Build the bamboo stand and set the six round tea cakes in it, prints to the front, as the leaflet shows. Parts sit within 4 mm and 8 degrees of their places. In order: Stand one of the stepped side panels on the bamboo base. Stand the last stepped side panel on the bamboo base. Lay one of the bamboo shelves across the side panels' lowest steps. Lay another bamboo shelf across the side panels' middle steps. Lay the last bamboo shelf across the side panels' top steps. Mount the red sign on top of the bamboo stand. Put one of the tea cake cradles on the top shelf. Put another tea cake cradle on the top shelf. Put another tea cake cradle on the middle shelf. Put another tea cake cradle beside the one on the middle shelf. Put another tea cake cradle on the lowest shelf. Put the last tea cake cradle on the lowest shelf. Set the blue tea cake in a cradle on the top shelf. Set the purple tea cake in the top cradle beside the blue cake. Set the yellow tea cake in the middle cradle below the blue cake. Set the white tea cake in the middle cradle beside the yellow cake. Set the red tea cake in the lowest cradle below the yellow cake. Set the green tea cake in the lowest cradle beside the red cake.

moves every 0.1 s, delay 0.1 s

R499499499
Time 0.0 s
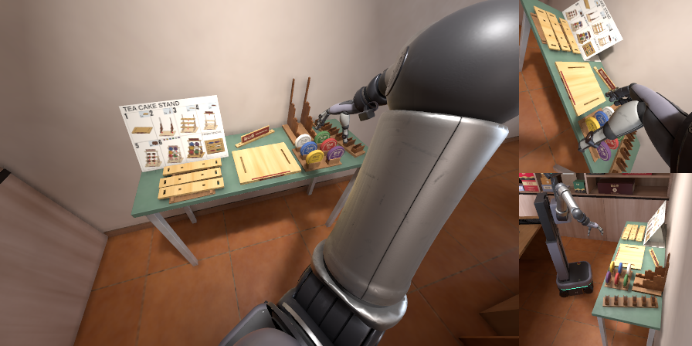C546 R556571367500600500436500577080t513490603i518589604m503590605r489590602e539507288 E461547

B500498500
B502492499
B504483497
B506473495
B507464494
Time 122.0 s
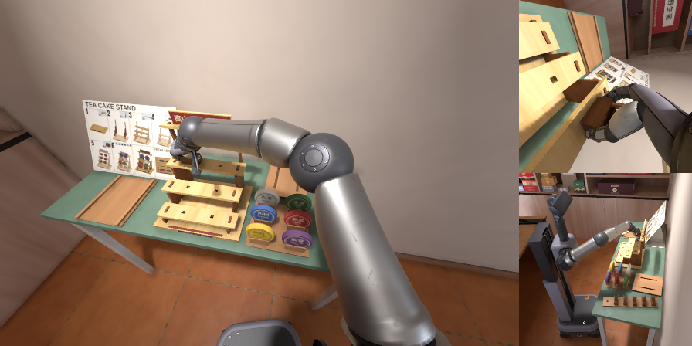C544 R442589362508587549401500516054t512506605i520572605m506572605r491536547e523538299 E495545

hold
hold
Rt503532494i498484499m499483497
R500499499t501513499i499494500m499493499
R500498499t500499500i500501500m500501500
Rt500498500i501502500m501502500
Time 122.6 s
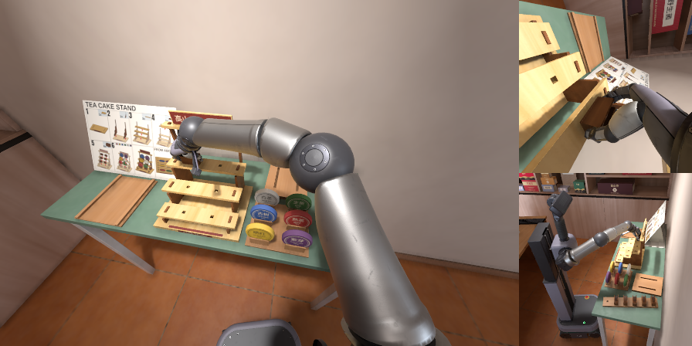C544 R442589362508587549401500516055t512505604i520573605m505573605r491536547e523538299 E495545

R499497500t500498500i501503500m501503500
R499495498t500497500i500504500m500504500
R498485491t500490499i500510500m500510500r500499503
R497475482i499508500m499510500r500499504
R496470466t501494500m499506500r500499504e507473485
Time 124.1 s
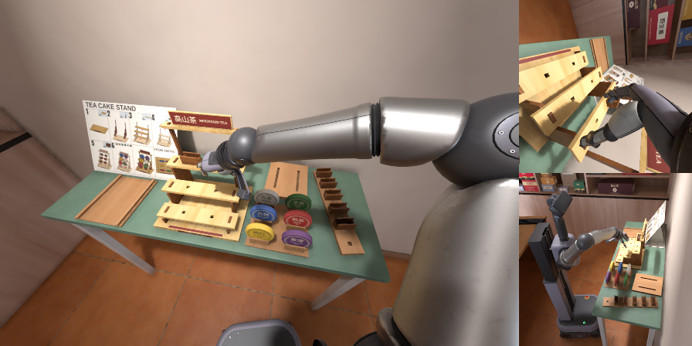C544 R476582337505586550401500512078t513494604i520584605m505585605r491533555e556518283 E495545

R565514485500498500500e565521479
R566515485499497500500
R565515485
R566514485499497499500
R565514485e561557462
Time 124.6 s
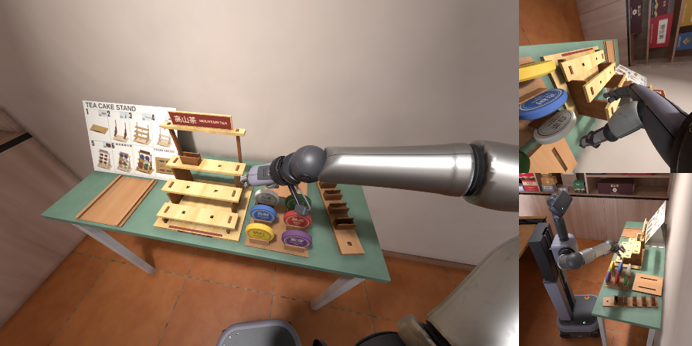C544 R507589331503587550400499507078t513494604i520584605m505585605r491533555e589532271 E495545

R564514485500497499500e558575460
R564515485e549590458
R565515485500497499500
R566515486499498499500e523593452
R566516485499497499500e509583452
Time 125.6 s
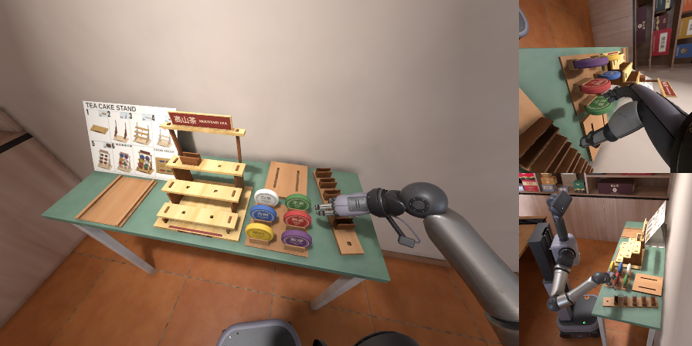C544 R559605320499586550400499499078t513494604i520584605m505585605r491533555e606593236 E495545

R538533492
R530530494
R519520496
R509510498500500500500
hold
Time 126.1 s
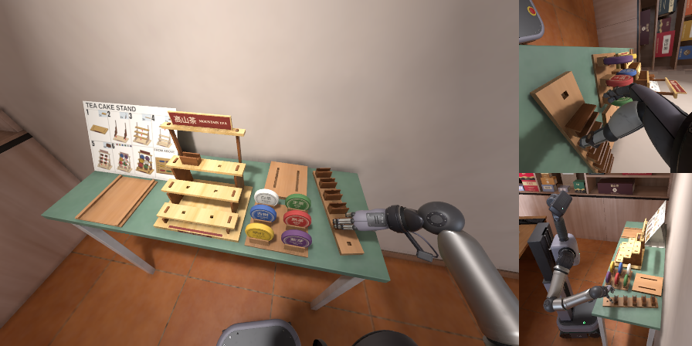C544 R571616317499587550400500498078t513494604i520584605m505585605r491533555e603599229 E495545

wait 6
R498500501
hold
hold
hold
R499514510t500506500i500496500m500496500e501501506
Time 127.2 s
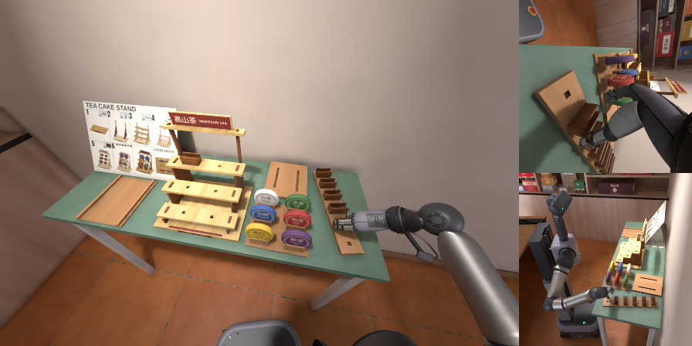C544 R571616317499587550400500498078t513494604i520584605m505585605r491533555e603599229 E495545

R498527517i500495500m500495500e502499510
R499530519500499499500t500506500i500496500m500495500e503499511
R499522513t500506500i500496500m500495500
R499511507t500506500i500496500m500495500
Rt500506500i500496500m500495500
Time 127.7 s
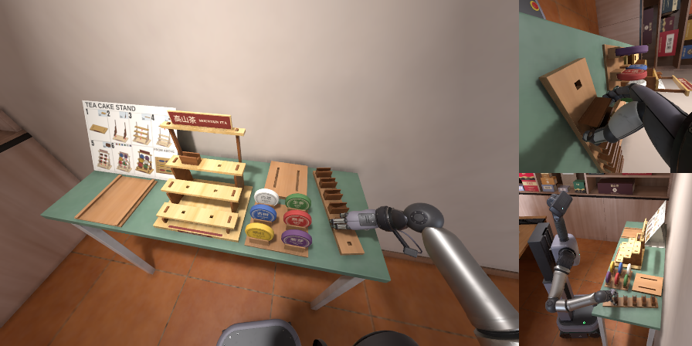C544 R571625323499587550400500497061t513504604i520577606m505577605r491533555e604598233 E495545

Rt500506500i500496500m500495500
Rt500501500i500496500m500499500
Rt500507500i500498500m500497499
Rt501522498i500491500m500490499r500501499
Rt502536493i499484499m500483497r500500497
Rt503540490i499481498m500481496
Rt503540489i498479498m500479496r500500498
R499497500r500500498
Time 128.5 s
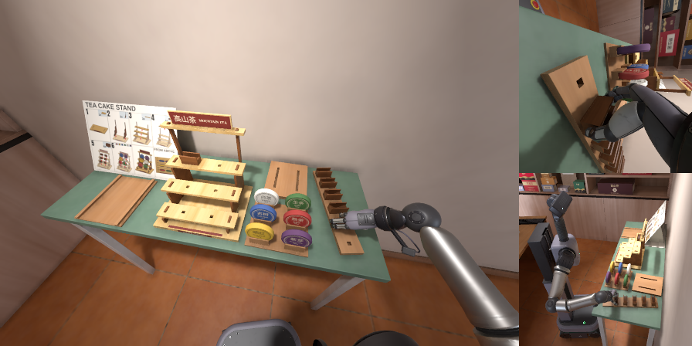C544 R571625323499586550400500497054t513508605i520574605m505574605r491534552e604598233 E495545

R499486500r500500498
R496472501r500500498
R485462505500501500500
R472459509500502500500m499479495r500501498
R459458514500503500500
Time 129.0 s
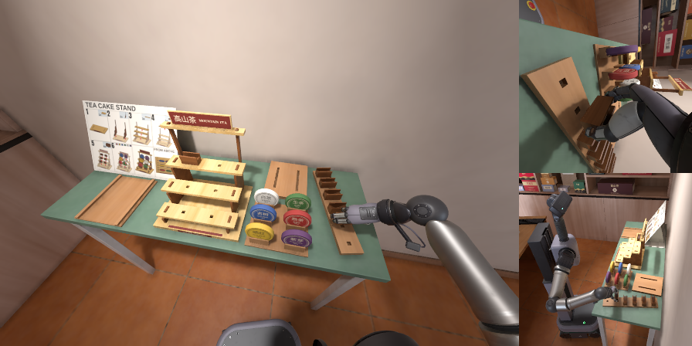C544 R568616324499587550400500498054t513508605i520574605m505574605r491534550e605595235 E495545

R451458517500503500500
R445458519500503500500r500501499
R442460519500503501500
R439463520500503501500
R438467521501504501500
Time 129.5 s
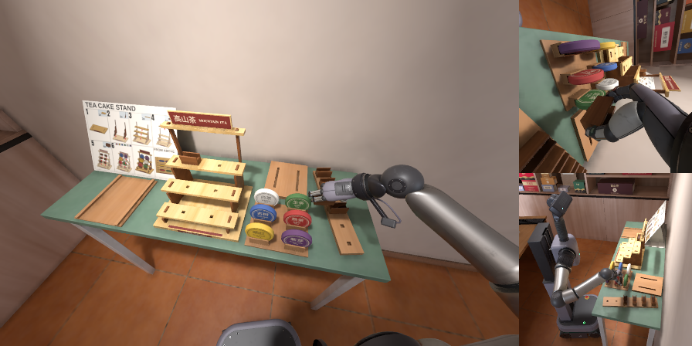C544 R545598332502587550400500503054t513508605i519574605m505574605r491536548e608569252 E495545

R436472522501504500500e477428545
R435476522501504500500e467434546
R433480522500503501500e458439546
R431483523500503501500e451443543
R431486523500503501500
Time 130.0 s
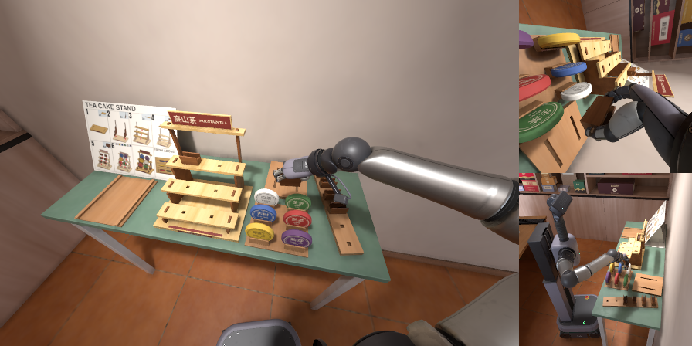C544 R518588341505587549400501508054t513508605i519574605m505574605r491536548e594540271 E495545

R431486523501503500500
R431487523501503500500
R431486523501503501500
R431486523501503501500
R431486523501503501500
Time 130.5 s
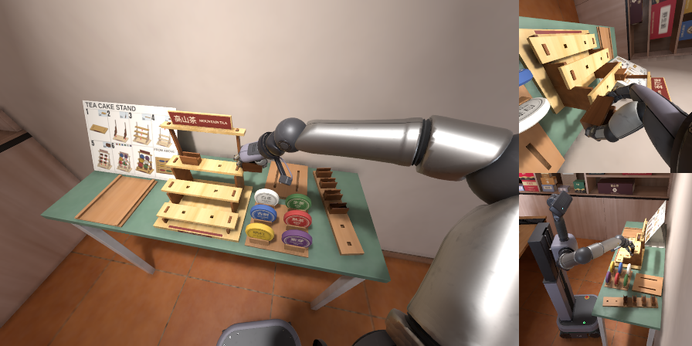C544 R493583350507587549401501513054t513508605i519574605m505574605r491536548e573527283 E495545

R434488522501503501500
R440493520500503500500
R456506514e458507516
R474517508e474508511
R489518503e488506506
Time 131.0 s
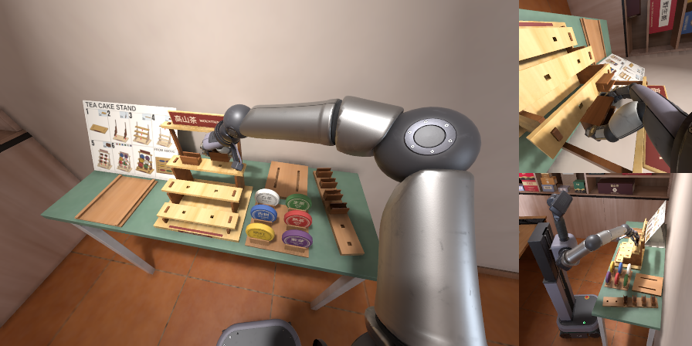C544 R469581358509587548401501516054t513508605i519574605m505574605r491536548e548526292 E495545

Re496503502
R499502500501500501500
R500500499
hold
hold
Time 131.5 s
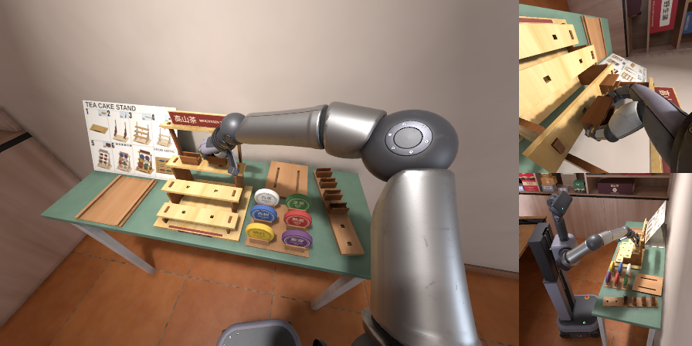C544 R467585358508587549401500517054t513508605i519574605m505574605r491536548e545527294 E495545

hold
hold
hold
R500499498
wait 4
R500501499
R500503498
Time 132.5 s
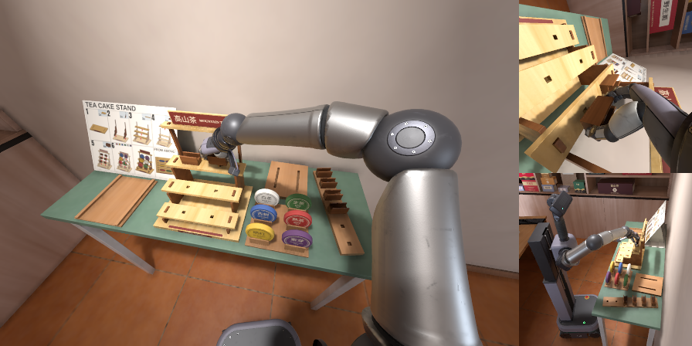C544 R467585358508587549401500517054t513508605i519574605m505574605r491536548e545527294 E495545

R500505498
R500506498
R499506499
R499506499
R499508499500501499500
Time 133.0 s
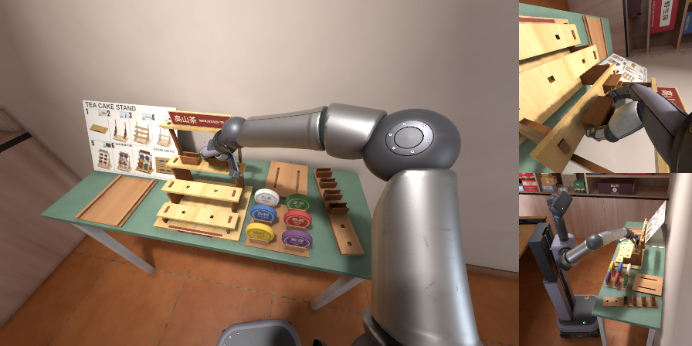C544 R467587358508587549401499517054t512508605i519574605m505574605r491536548e545527294 E495545

R500508499
hold
hold
hold
hold
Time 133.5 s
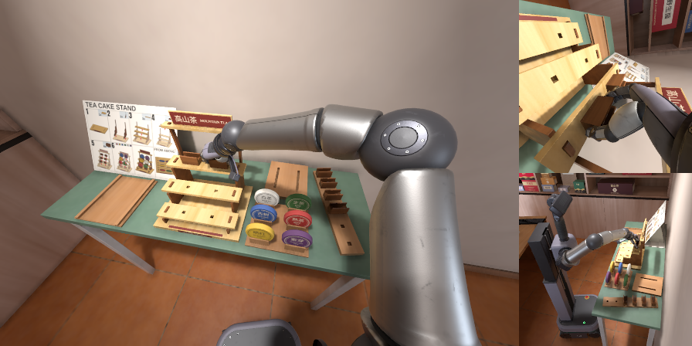C544 R467589358509587549402500517054t512508605i520574605m505574605r491536547e544526293 E495545

R499500499t503535491i500481498m500481496r500501499
R499499499t501517498i500491500m500491499
Rt500499500i500501500m500501500r500499500
R499498499t500499500i499502500m500502500r500499501
Rt500498500i500503500m500503500
R499495498t500497500i500504500m500503500
R499485492t501489499i500509500m500509500r500499502
R497474483t501488499i500508500m500511500r500499504
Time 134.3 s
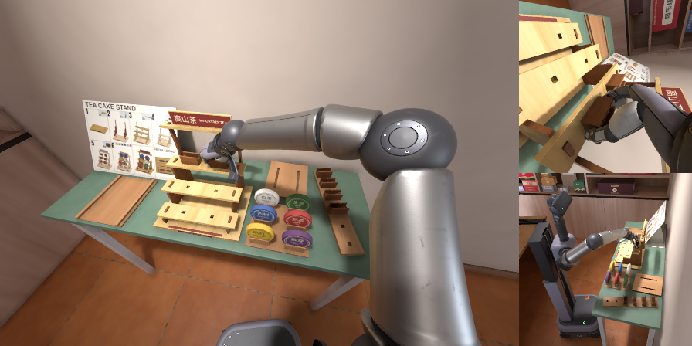C544 R467588358509587549402500517063t512503604i519579605m505578605r491535548e544526293 E495545

R496470466t501492500m501506500r500499505
R498474454i501499500m501500500r500499505e508472471
R516482454500499499500
R537490464500498500500t500501500r500500502
R557496478500497500500
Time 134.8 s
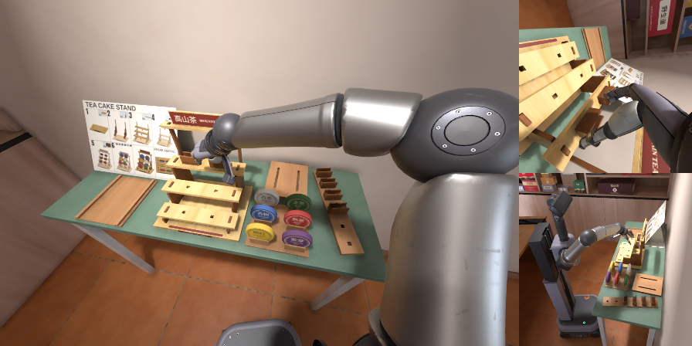C544 R467579345509586549401500517079t513493604i520584606m505585605r491533554e547517285 E495545

R566500487500497500500
R568504492500496500500
R568507493e569530484
R567511493499497500500
R568513494499497499500
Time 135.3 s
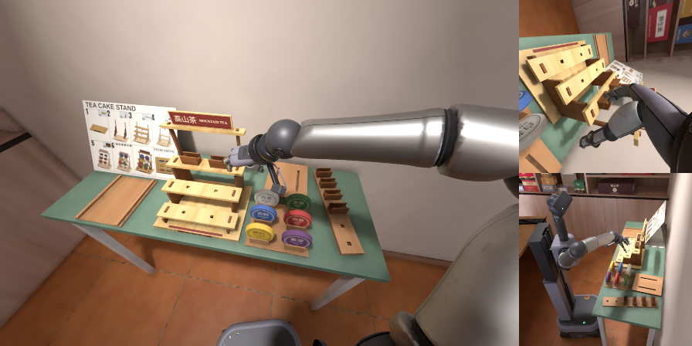C544 R493579338506586550401500512078t513494604i520584605m506585605r491534555e574521276 E495545

R567516494499496499500
R566518494500496499500
R564522494500497500500
R562524494500497500500e540565469
R559526494499497500500e532568471
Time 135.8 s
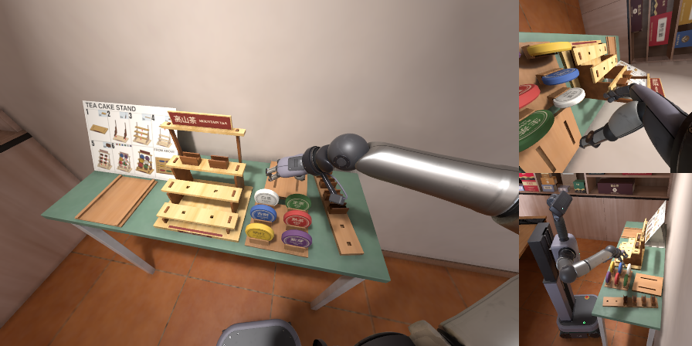C544 R525587336503586550400500507078t513494604i520584605m506585605r491534555e601547262 E495545

R556527495499497499500
R553528495500497499500
R549529495500497499500
R547531495
R545533496500498500500
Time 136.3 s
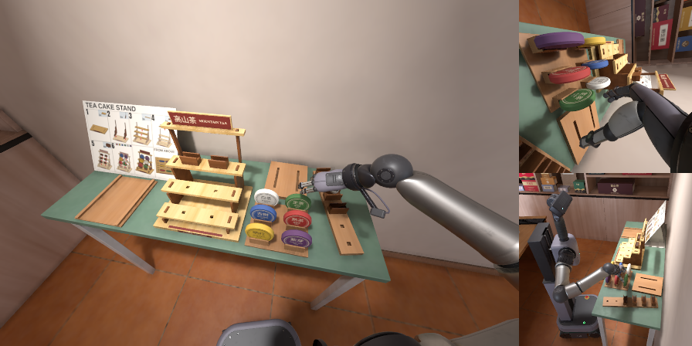C544 R546597334501586550400500503078t513494604i520584605m506585605r491534555e608568253 E495545

R544534496500498500500
R543534496500497500500
R539531497
R533526497499498499500
R521517498
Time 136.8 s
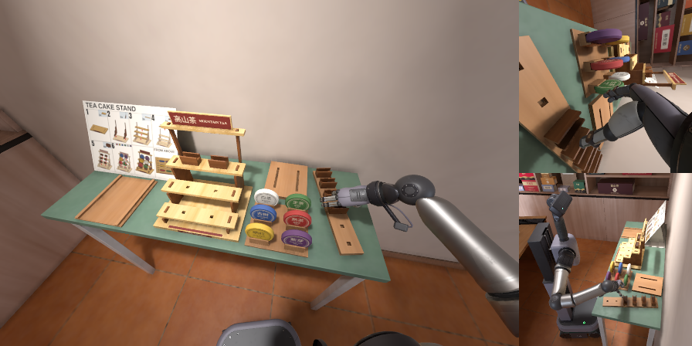C544 R566613333499586551400499499078t513494604i520584605m506585605r491534555e608585243 E495545

hold
hold
hold
hold
hold
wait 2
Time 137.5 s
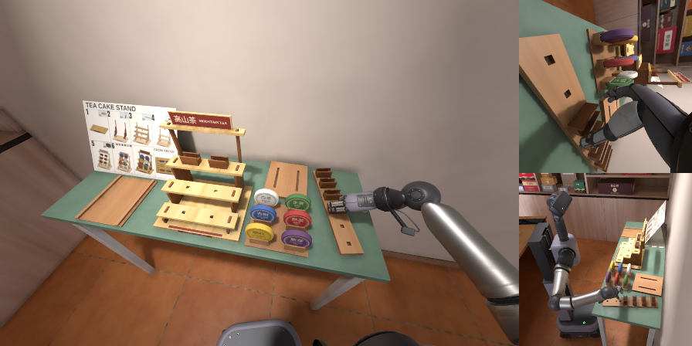C544 R570616332499587550400500498078t513494604i520584605m506585605r491534555e608586242 E495545

hold
R499499501
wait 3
R498514509t500505500i500496500m500496500
R498527516t500506500i500495500m500495500
R498530518t500506500i500496500m500495500
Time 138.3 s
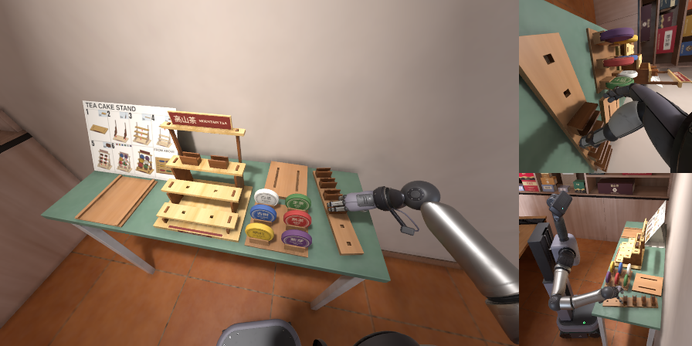C544 R570617333499587550400500498076t513495604i520583606m505584605r491534555e608585243 E495545

R500522513t500506500i500496500m500495500
R500510506501500500500t500506500i500496500m500495500
Rt500506500i500496500m500495500
R499500500t500506500i500496500m500495500
R499500500t500501500i500496500m500495500
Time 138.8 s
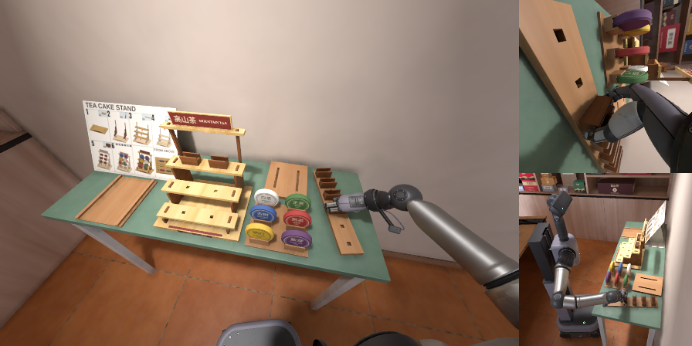C544 R570625338499586550400500498059t513504604i520576605m505576605r491534555e608579247 E495545

Rt500508500i500497500m500497499
Rt501524498i499491500m500490499r500500498
Rt503538492i499484499m500484497
Rt503540490i499481498m499481496r500500497
Rt503540489i499479498m499479496
R498497500r500500498
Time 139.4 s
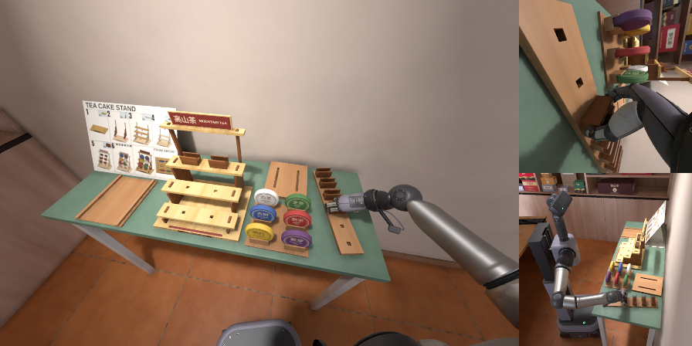C544 R570625338499586550400500498054t512508605i520574605m505574605r491534552e608579248 E495545

R498487500r500500498
R497474500r500500498
R488464500500501500500
R477459501t504539489i498479498r500501498
R464457502500502500500
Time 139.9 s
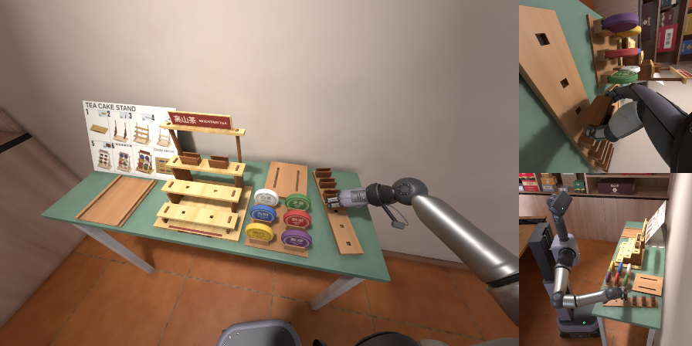C544 R568617338499586550400500498054t512508605i520574605m505574605r491534550e608579248 E495545

R455455503500502500500
R450455503500503500500r500501498
R448455503
R447456503500503500500
R445458504e486453525
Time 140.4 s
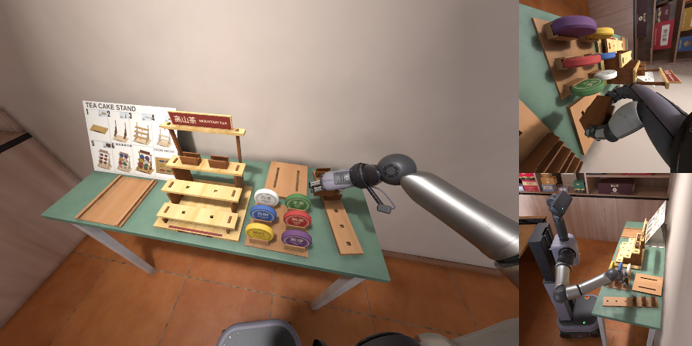C544 R549598339501587550400500502054t513508605i520574605m505574605r491536547e608566254 E495545

R442463503500503501500e481452526
R439468504e476452527
R436474504500503501500e469450528
R434480504e463452529
R433487504501503500500e457454529
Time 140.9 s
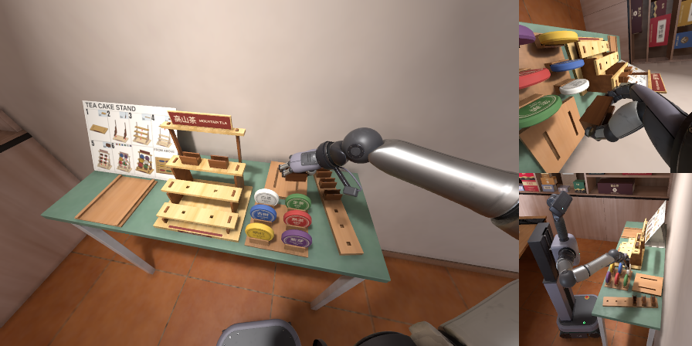C544 R522583341503587550400500506054t513508605i520574605m505574605r491536547e596540268 E495545

R432493504
R432496504501502500500
R431499503500502500500
R431501504500503501500
R431503503t502539489r500501500
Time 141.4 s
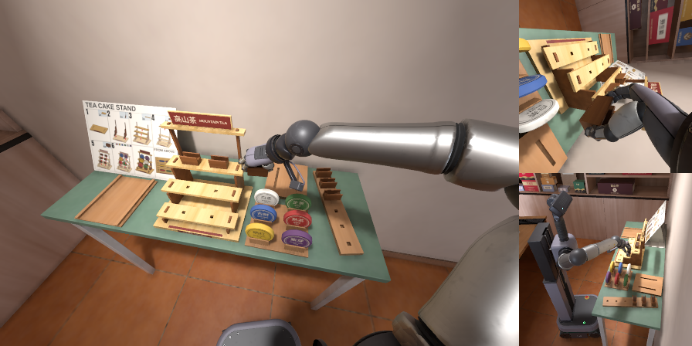C544 R494582343505587549401500510054t513508605i520574605m505574605r491536547e572523279 E495545

R432506504500502501500
R432508503500502500500
R432510504500502500500e430493512
R432511503501502500500e431500510
R432514503501502500500e433507509
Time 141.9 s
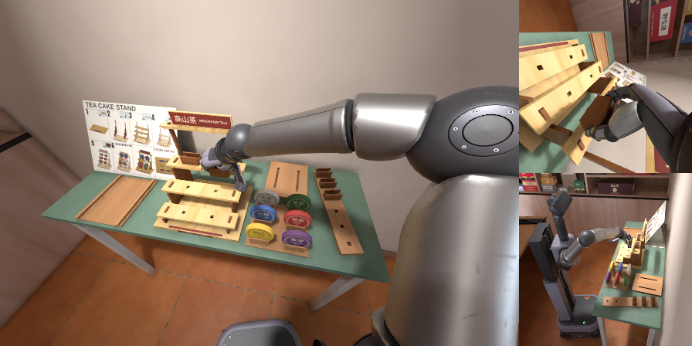C544 R465585345507587549401500513054t513508605i520574605m505574605r491537547e543518285 E495545

R434515503501503500500e435513507
R439517503e441517506
R447519503500502501500
R464524502
R480527501
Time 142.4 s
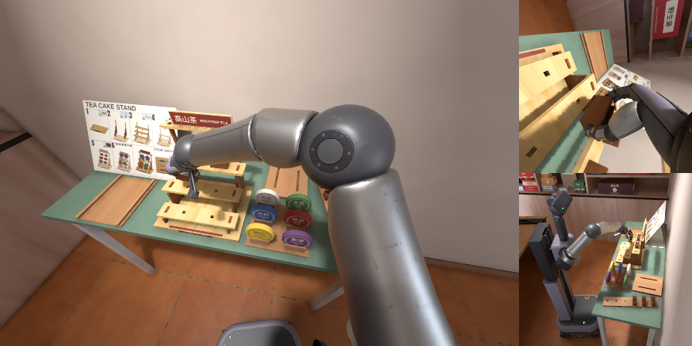C544 R443592346509587549401500517054t513508605i520574605m505574605r491537547e523523288 E495545

R493520500
R498511499
hold
hold
hold
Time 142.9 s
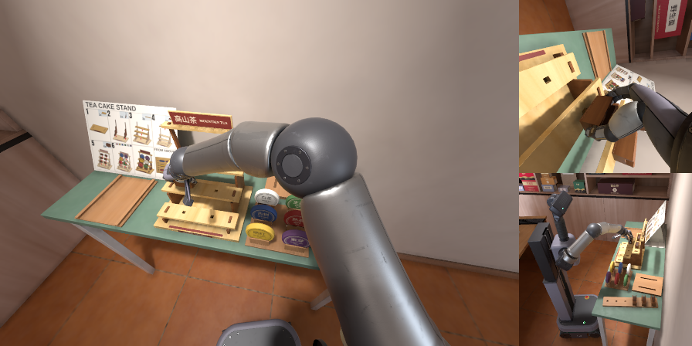C544 R439599346508587549401500517054t513508605i520574605m505574605r491537547e515526288 E495545

hold
hold
hold
hold
R501499499
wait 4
R500500499
R501502500
R501504500
R501506500
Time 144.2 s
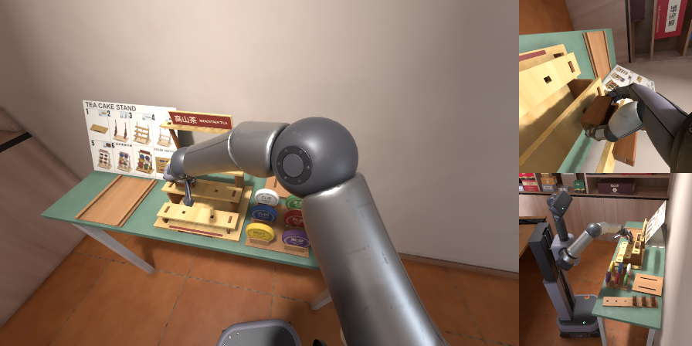C544 R440599346508587549401500517054t513508605i520574605m505574605r491537547e515526288 E495545

R501507499
R500507499
R500506499501500500500
R500506499
hold
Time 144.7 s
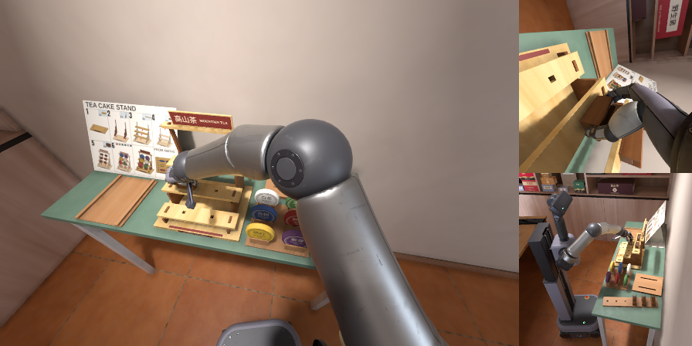C544 R440602346508587549401500517054t513508605i520574605m505574605r491537547e514527287 E495545

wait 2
R500500500t501526495i499486499m500486498
Rt500506500i500497500m500497500
R500499500t500499500i500501500m500501500
Rt500498500i500503500m500502500
R500498500t500498500i500503500m500503500
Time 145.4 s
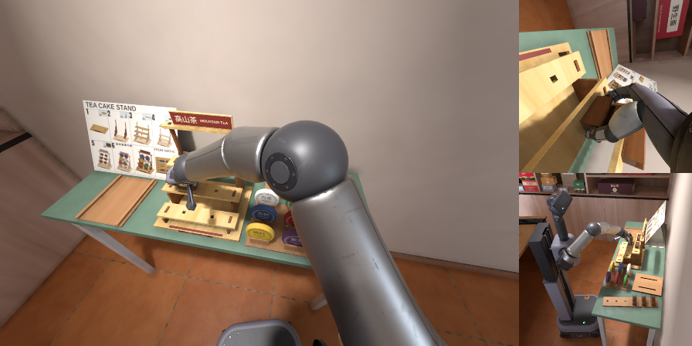C544 R440603346508586550401500517057t511506605i520575605m505575606r491537547e513527287 E495545

R500495498t500495499i500505500m500505500r500500501
R499485492t501486499i500509500m500513500r500499504
R501475485t501489500i500506501m500509500r500497505
R515472477500499500500t501494500i500503500m500503500r500498506
R533477472i500499500m500498499
